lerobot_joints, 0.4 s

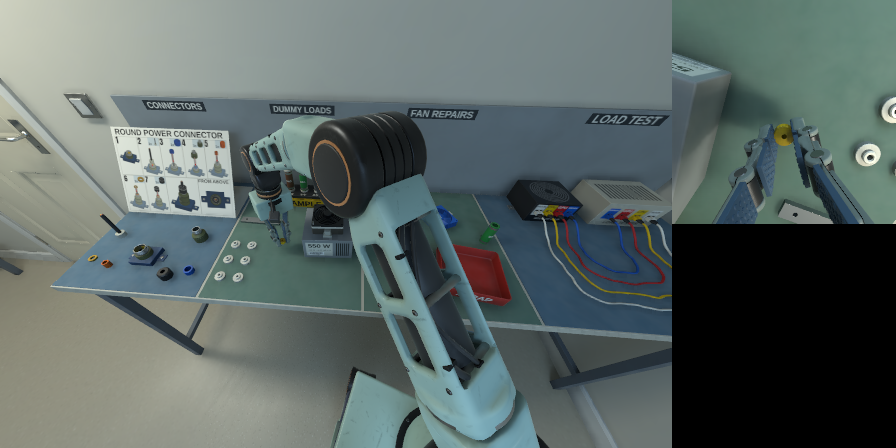R joints -52 43 8 76 -6 62 6, 350 499 50, -1 0 -100, -83 57 0, 17. Torso joints 302. Camera -6 166 589, 64 27 -72, 38 -92 0
{"j1.pos": -52.1, "j2.pos": 43.1, "j3.pos": 8.3, "j4.pos": 75.7, "j5.pos": -6.1, "j6.pos": 61.9, "j7.pos": 5.5, "grip.pos": 13, "t1.pos": 302.0}

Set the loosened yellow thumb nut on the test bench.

{"j1.pos": -53.6, "j2.pos": 45.1, "j3.pos": 5.8, "j4.pos": 76.8, "j5.pos": -4.5, "j6.pos": 58.6, "j7.pos": 15.5, "grip.pos": 6, "t1.pos": 302.1}
